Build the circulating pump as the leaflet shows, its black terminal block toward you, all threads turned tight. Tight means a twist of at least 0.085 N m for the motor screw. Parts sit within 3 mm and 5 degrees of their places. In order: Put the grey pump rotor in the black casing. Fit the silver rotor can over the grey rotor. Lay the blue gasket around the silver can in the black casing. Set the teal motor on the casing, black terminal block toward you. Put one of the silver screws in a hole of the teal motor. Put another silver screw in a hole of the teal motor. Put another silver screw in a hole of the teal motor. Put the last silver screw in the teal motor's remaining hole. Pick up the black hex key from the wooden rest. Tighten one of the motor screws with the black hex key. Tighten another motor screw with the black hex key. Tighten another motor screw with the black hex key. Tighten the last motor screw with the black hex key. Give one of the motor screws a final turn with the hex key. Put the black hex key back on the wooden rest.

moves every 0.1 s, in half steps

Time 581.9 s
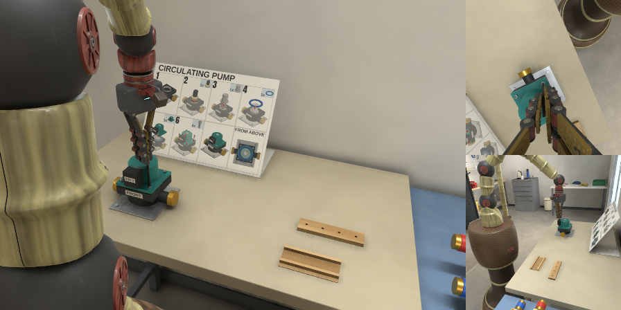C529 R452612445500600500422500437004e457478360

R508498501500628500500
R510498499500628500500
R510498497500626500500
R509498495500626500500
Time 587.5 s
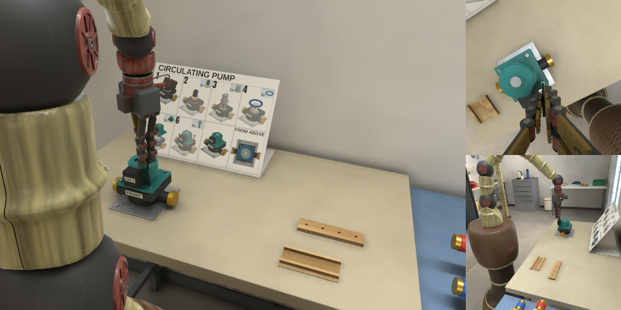C529 R452612442500600500562500421004e457478358

R496498503500618502500
R499498504500620500500
R501498504500620500500
R503498504500622502500
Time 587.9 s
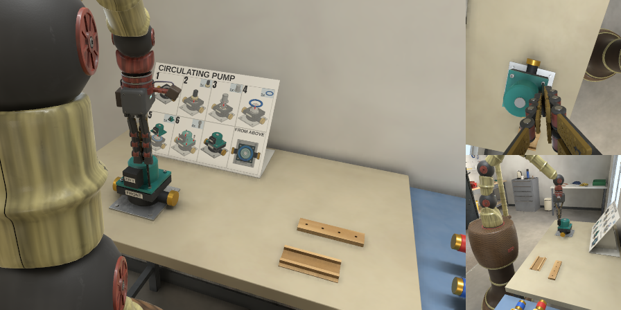C529 R452612443500600500494500400004e457478360

R505498503500622502500
R505498503500620500500
R506498501498620500500
R506498501500620500500
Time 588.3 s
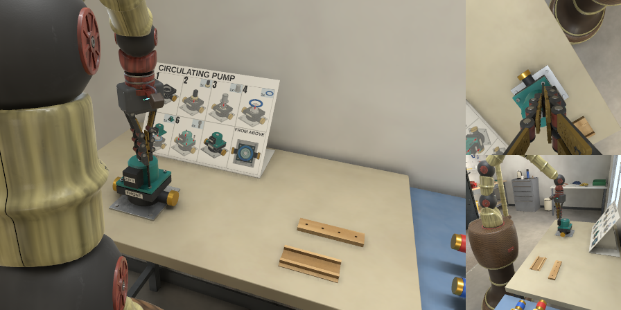C529 R452612445500600500415500447004e457479360

R508498499500622500500
R508498497500622500500
R508498497498620500500
R507498495498620500500
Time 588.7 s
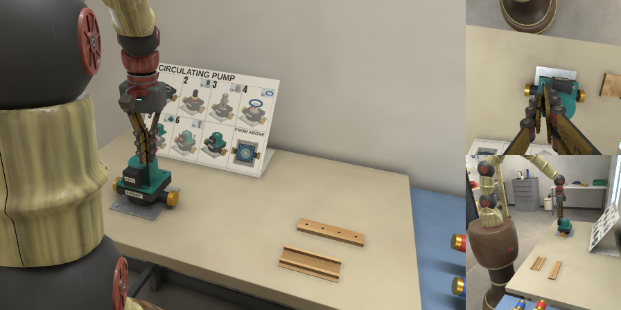C529 R454612445500600500404500528004e458479361

R507498493498620500500
R507498491500622500500
R507498489500622500500
R505498489498614500500
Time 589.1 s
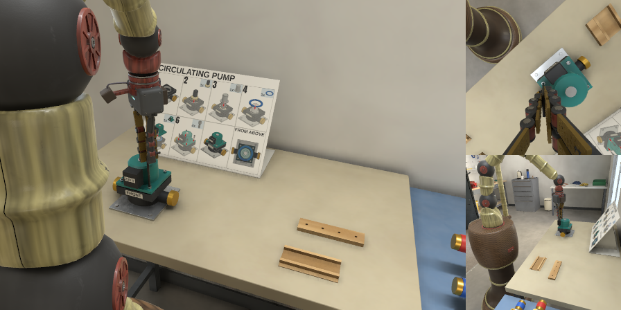C529 R455612444500600500456500590004e458478360

R503498494498576500500
hold
hold
hold
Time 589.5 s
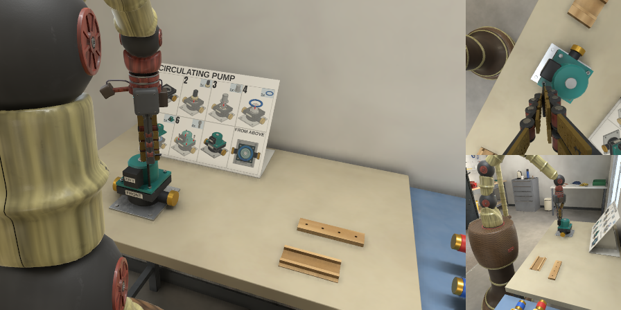C529 R455612444500600499477501597004e458478360

R501498496502490500500
R500496498502478500500
R500494498500480500500
R500486498500488500500
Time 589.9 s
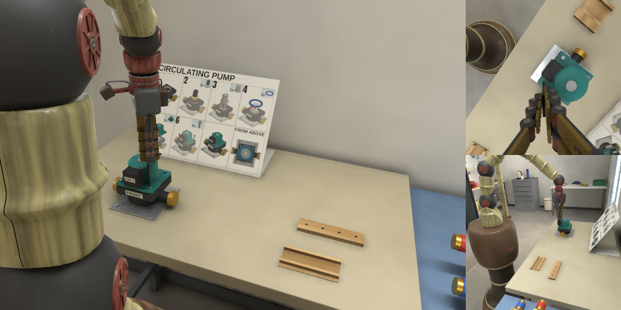C529 R455612444500600500466500594004e458478360

R500472498500482500500
R500456498500462500500
R496440501500432500500
R488430504500408500500
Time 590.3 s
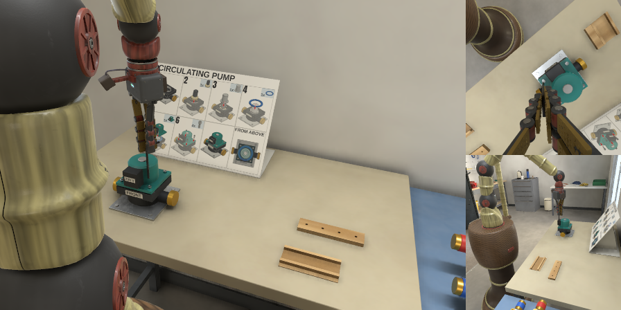C529 R455603444500600500437500578004e458476357

R471432510500398500500
R456446516500396500500
R440468520500396500500
R433488523502396500500
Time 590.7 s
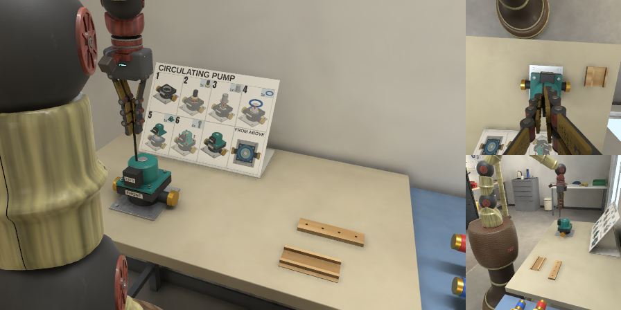C529 R445594448500600499401500516004e456474355

R432510519502396500500
R439530514500396500500
R459552508500394502500
R476562501502396502500
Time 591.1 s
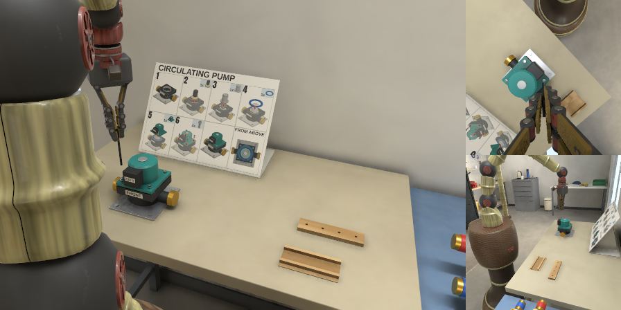C529 R435600452501600499411500454004e451478362

R491558495502412502500
R497540492502434500500
R499520494502464500500
R500504498500486500500
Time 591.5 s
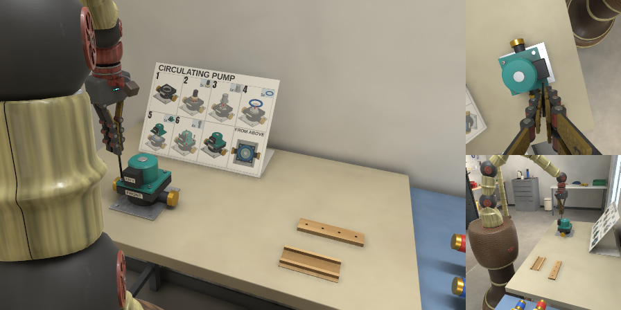C529 R433610451500600500443500418004e450481365

hold
R500496498500500500500
hold
hold
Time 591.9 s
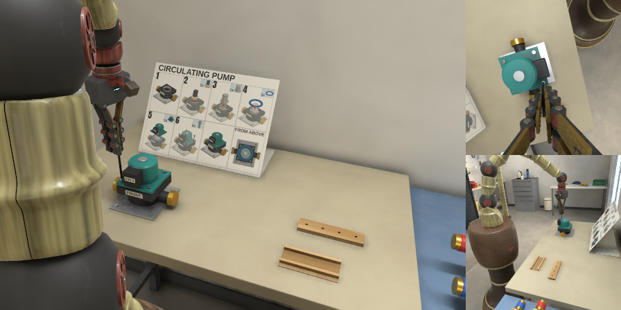C529 R433610451500600500443500418004e449481365

R501498496
R501500496
R502502498
R500502498
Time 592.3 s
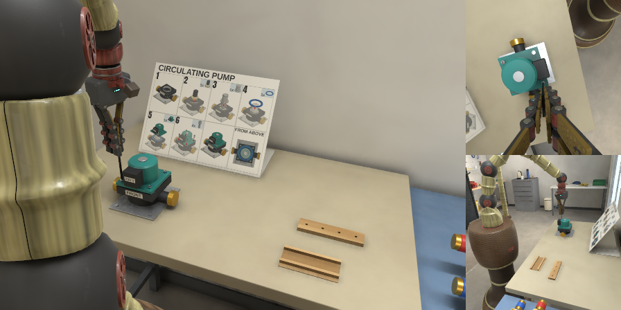C529 R433611451500600500443500418004e449482365

R500504498
R499504496
R501502496
hold
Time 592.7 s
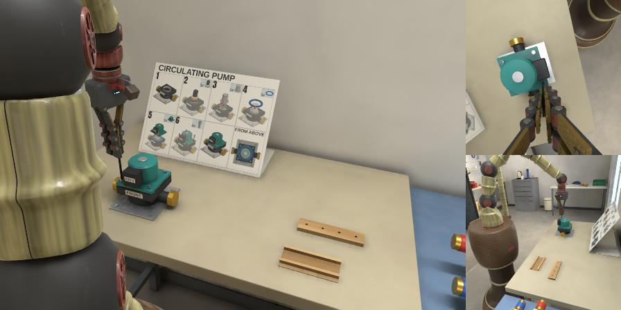C529 R433612451500600500443500418004e449482366

hold
R502496500500542500500
R504496501500584500500
R506496501500608500500
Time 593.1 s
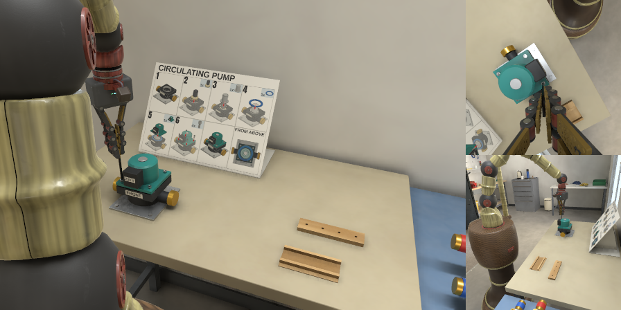C529 R434612452500600500418500443004e449482366

R508496499500610502500
R508496497500610500500
R508496497500604500500
R504496497500568500500
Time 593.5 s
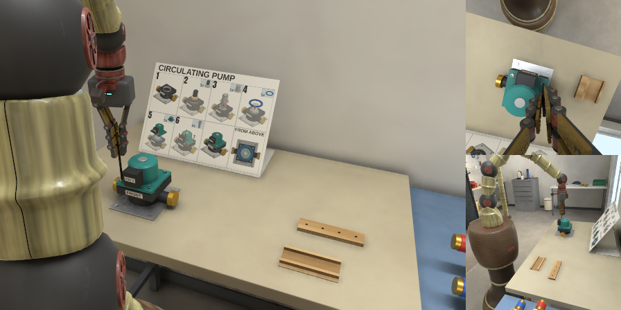C529 R435612452500600500401500511004e450482366

R502496498500530500500
hold
hold
R500498498500492502500
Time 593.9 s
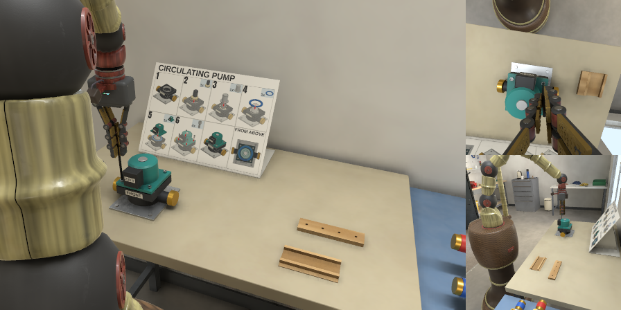C529 R435612452501600500401501516004e450482366

R500498498500480502500
R500498498500482500500
hold
hold
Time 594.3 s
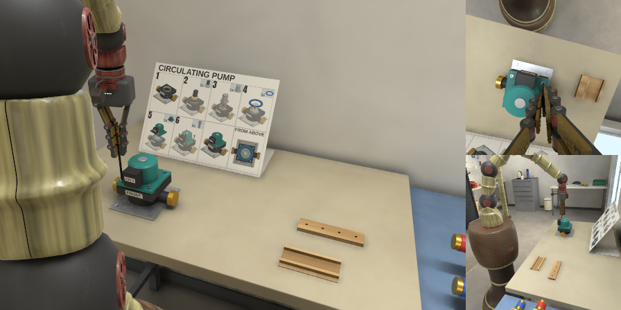C529 R435612452500600500400500507004e450482367

hold
R501498496502500500512
hold
hold
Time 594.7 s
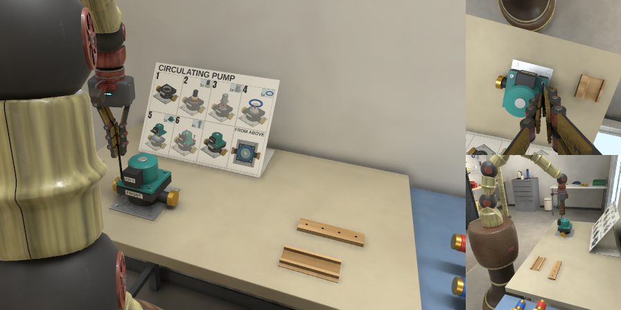C529 R435612452500600500400500507004e450482366

hold
hold
hold
hold
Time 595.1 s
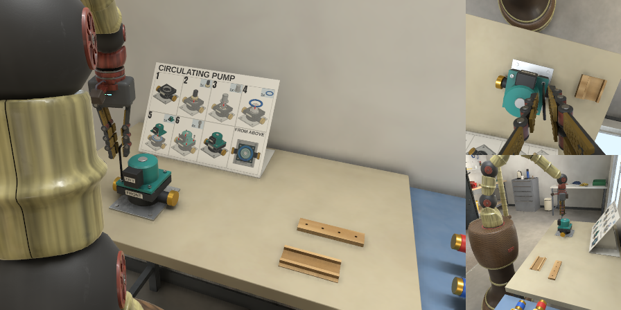C529 R435613452501600500400501507018e450482366

hold
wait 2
R500490498
R500482498
R499470496498498500500
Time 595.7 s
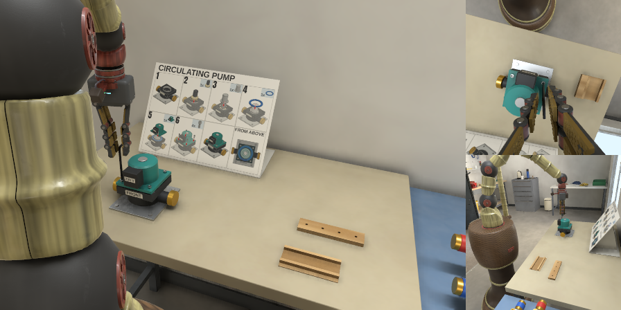C529 R435611452501600500400501507018e450482366

R501462496496496501504
R499454496492490501500
R495454497486480502500
R489460493476468499500
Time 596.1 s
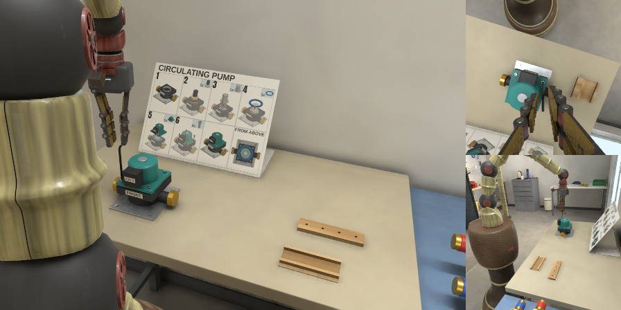C529 R435605452500600496400500502018e450480365

R481468495467458496500
R471482494463452493500
R465494495462450491500
R467506492462450487500
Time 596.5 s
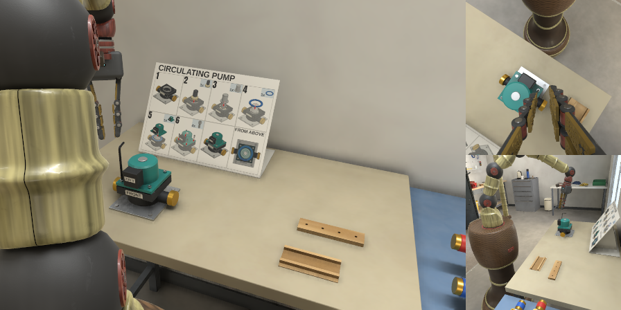C529 R429600452509596472405500469022e444488377

R468514490464448485500
R475524491465448483500
R481530493467450478500
R487534494470452476500
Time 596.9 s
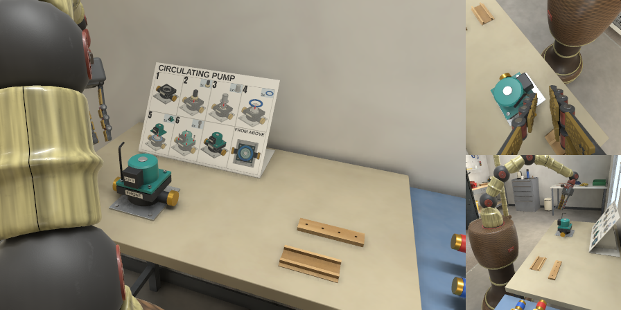C529 R424604451532584457422498438022e433502389

R491536495472452474500
R495534495476452473500
R499536494478452471500
R501534496482452470500
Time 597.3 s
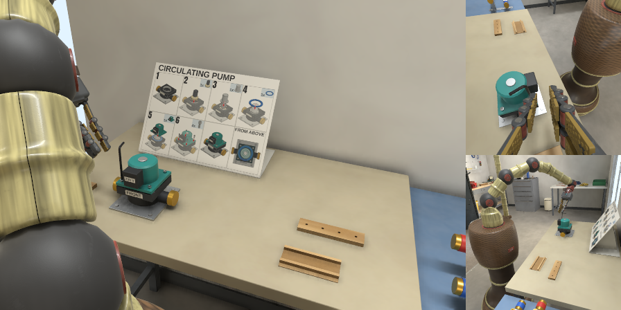C529 R423611451560568458446497416022e420515394

R504534497484452468500
R502534500487454467500
R502534498489456467500
R502528498494460471500
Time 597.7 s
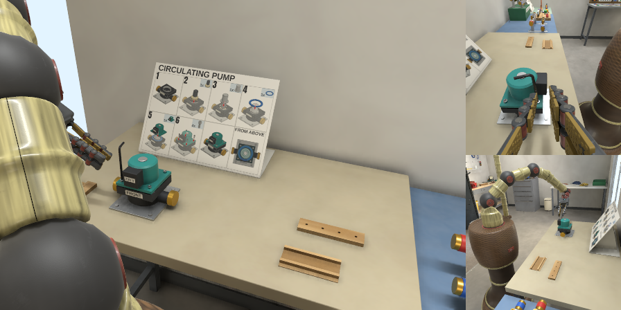C529 R423618451582551473470496405022e409524393

R504522497495464475500
R504516497498474482500
R502510500498484488500
R500504498501492494500
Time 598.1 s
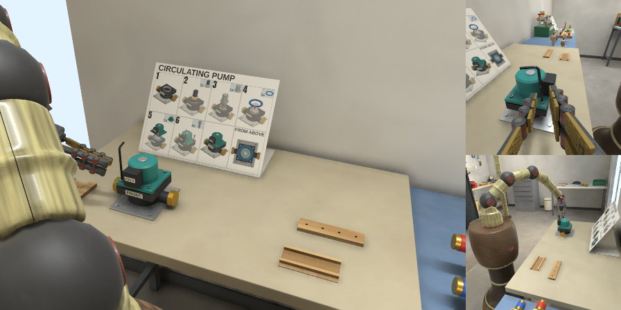C529 R423623452593535491492495400022e404529391

hold
R501496496
hold
hold
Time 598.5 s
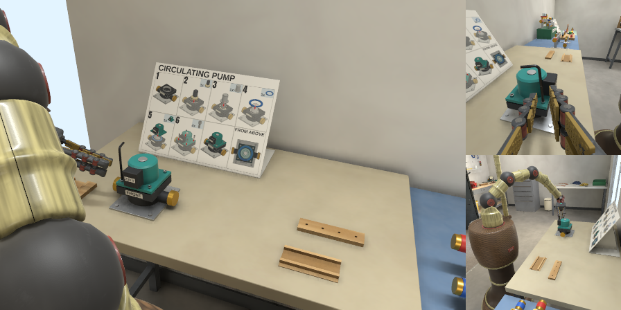C529 R423623451594534493494496400022e403529391

hold
R504496497500500500494
R508494497
R514494498
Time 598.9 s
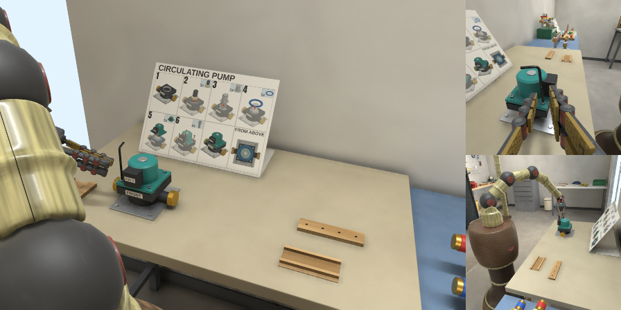C529 R424623452594534492493496400020e403529391

R520494497
R524496497
R526498496
R524500497
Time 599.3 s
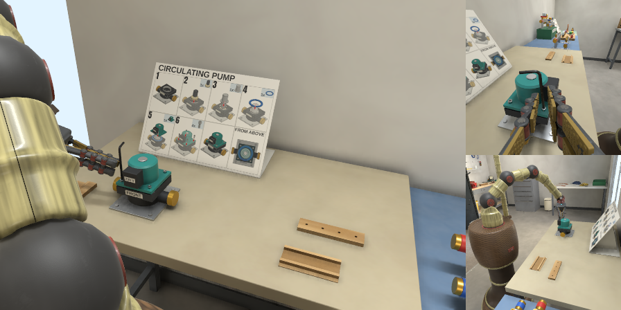C529 R429623451594534492493496400016e406527391

R522502497
R516502496
R509500495
R503498495
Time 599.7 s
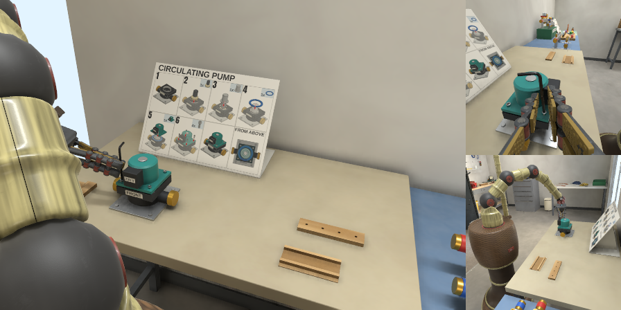C529 R431624451594534492493496400016e407526391

hold
hold
R502496498500500500484
hold
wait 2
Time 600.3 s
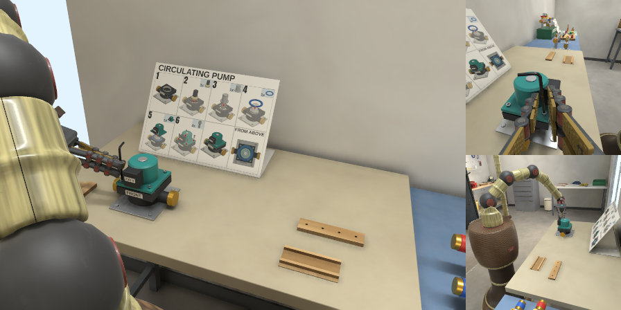C529 R432624451594534492493496400015e407526392

hold
hold
hold
hold
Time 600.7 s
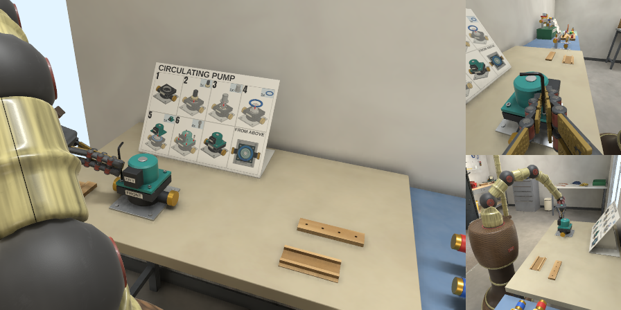C529 R432624451594534492493496400005e407526391

hold
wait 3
R499494496
R499490496
R499482496
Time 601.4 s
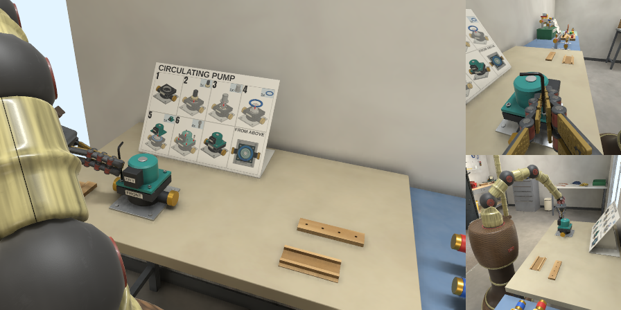C529 R432623451594534492494496400005e407526391

R499476496
R499470496500500502500
R500468498501500504500
R494468499502502512500
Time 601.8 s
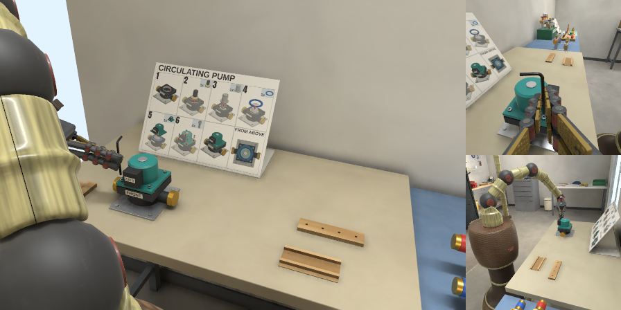C529 R431619451593535493494496400005e408522390

R486472500503506520500
R472476504504508532500
R465486507504510542500
R455496508507510550500
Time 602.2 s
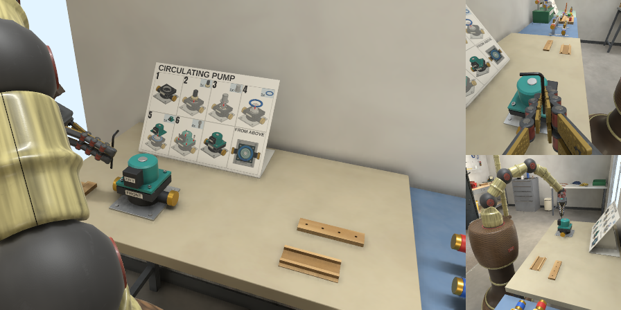C529 R427615452586549490491496401005e412514387

R453508508507510554500
R451514509509510553500
R449518509509512553500
R449520511511512553500
